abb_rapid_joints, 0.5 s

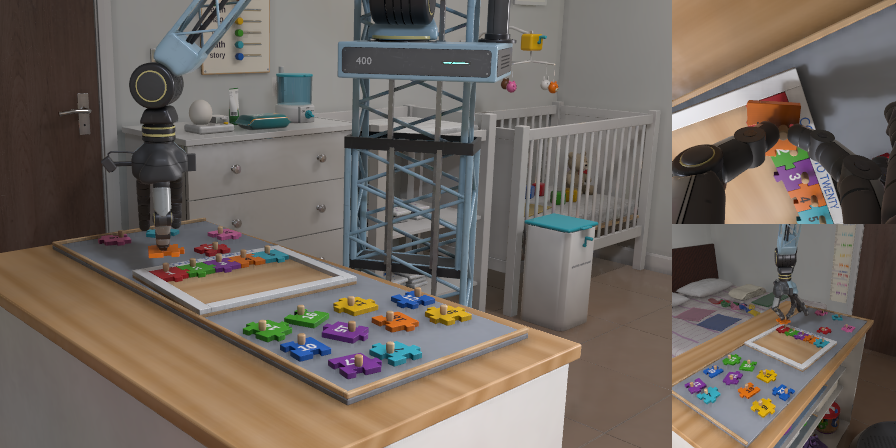R joints -1 67 -39 100 64 39 74, 647 -306 92, 0 0 -100, -85 -52 1, 7, tips 0 -17 175, 30 102 173, 0 13 177, -30 104 172. Torso joints 765. Base. Camera 1973 451 480, -93 -29 -24, -30 95 1
MoveAbsJ [-1.3,66.6,-39.0,99.8,64.4,39.4,73.6], vmax, fine, tool0;
g_MoveTo 6.7;
Set_thumb [0.0,-16.8,175.1];
Set_index [30.3,102.1,173.4];
Set_middle [0.0,13.2,177.3];
Set_ring [-30.3,104.4,171.8];
Set_torso [765.0];
Set_base [0.0,0.0,0.0];

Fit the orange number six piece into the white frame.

MoveAbsJ [-2.9,67.8,-34.5,97.0,61.3,36.6,58.2], vmax, fine, tool0;
g_MoveTo 0.0;
Set_thumb [0.0,-10.3,172.6];
Set_index [30.3,99.7,174.8];
Set_middle [0.0,4.1,174.0];
Set_ring [-30.3,98.4,175.4];
Set_torso [766.0];
Set_base [0.1,0.0,0.0];
